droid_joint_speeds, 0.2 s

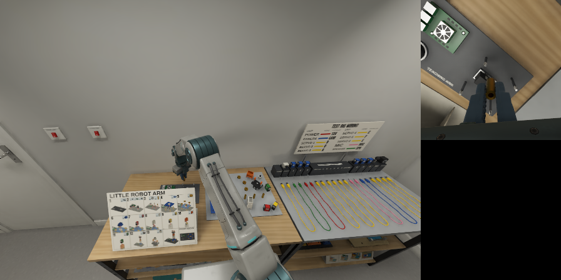R joints -21 56 2 74 -2 50 -16, 641 235 136, 0 -1 -100, 64 -77 0, 12. Torso joints 589. Base. Camera 11 140 858, 81 -10 -57, -12 -99 0

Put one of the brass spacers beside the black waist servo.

[-0.05, 0.19, 0.00, -0.15, 0.00, -0.08, 0.05, 1.00, 0.000, 0.000, 0.000, 0.00]
